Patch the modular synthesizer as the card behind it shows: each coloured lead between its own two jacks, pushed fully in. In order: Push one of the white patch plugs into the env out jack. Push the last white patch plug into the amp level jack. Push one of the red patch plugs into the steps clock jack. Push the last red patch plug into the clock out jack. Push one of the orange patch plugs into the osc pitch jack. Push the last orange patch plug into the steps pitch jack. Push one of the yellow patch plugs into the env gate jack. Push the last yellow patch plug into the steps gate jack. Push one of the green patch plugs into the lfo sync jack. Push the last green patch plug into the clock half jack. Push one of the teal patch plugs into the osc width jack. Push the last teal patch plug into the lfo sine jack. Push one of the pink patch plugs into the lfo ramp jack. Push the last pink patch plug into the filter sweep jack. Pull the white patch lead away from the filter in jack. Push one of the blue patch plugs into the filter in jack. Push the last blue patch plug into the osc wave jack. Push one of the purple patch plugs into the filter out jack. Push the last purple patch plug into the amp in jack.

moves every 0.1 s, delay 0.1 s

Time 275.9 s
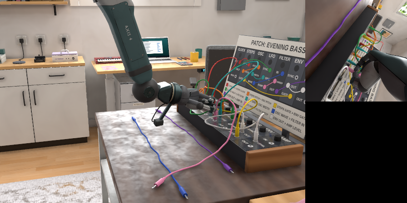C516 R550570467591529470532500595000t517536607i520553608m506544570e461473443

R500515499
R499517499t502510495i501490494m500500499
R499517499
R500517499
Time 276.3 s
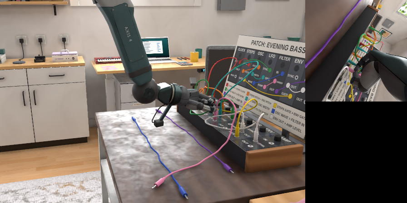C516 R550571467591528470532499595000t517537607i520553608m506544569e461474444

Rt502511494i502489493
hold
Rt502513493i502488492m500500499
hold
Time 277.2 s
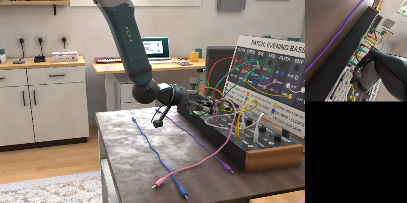C516 R550572467591530470532500595000t517537606i519554607m506543569e461473444

R500500501t501494501m500500502
R500500500t500497500m500500502
R500498500
R500496500t500501500
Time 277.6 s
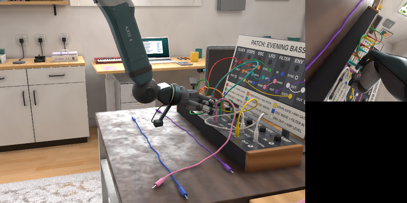C516 R550571467591529470532500595006t518531607i518562608m506543573e461473444

hold
R500500500
hold
Ri500499500
R500500500
R499494501
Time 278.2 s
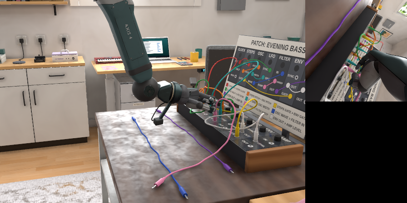C516 R550570467591529470532500595005t518532607i518562608m506543574e461472443

R496487501t500498500i500502500
R490479503502500502500
R484474505505500505500
R477474508508501509500
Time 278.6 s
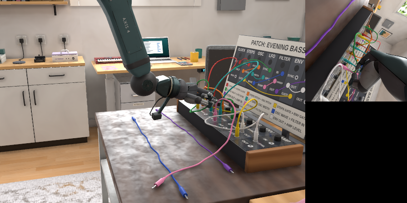C516 R548565468590531470531499595007t518531607i518563608m506544574e459466443

R471479507511502511500
R472485500512504512500
R477490492512506513500
R482494484511508513500
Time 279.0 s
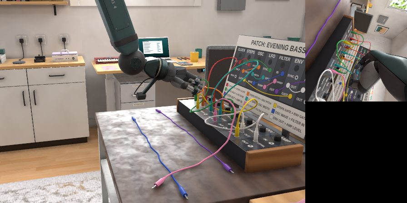C516 R537556470584547474534491593008t518531607i518564608m506544574e450452442

R484497480511509512500
R486499477511510512500
R488500474511511512500
R489500473510512511500
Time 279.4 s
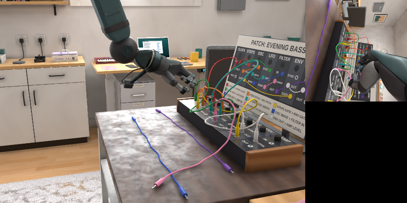C516 R529554463571566473548484586008t518531607i518564608m506544574e445443438

R490501472510512510500
R491501472510513510500
R491502471510513510500
R491502471510513509500
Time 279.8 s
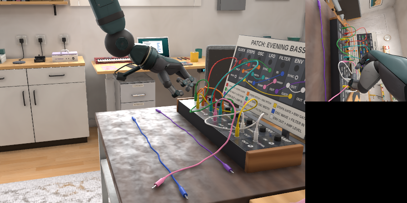C516 R524555452555579473565480573008t518531607i518564608m506544574e442439432

R492503471509514509500
R493503470509514508500
R492503470509514508500
R492503470509515508500
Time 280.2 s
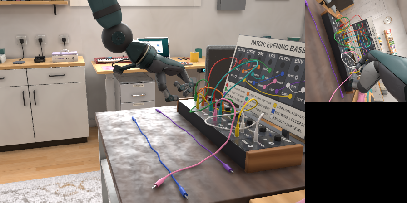C516 R520555440539589476580480556008t518531607i518564608m506544574e440436426

R493504470509515507500
R493505470509515507500
R492505470509515507500
R492505470509516507500
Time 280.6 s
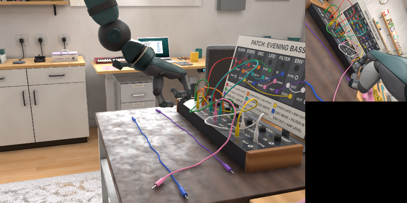C516 R517557428524595481592484535008t518531607i518564608m506544574e438434421

R492506470508516506500
R492508469508516505500
R491509469508516505500
R491511469508516505500
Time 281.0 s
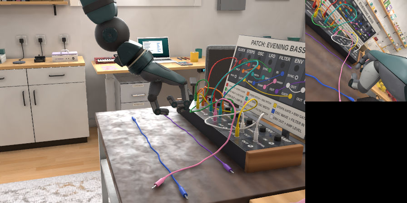C516 R513559417512599490599489512008t518531607i518564608m506544574e438433415

R491513468508516505500
R491518467507516505500
R490524466506516504500
R490530468504513503500
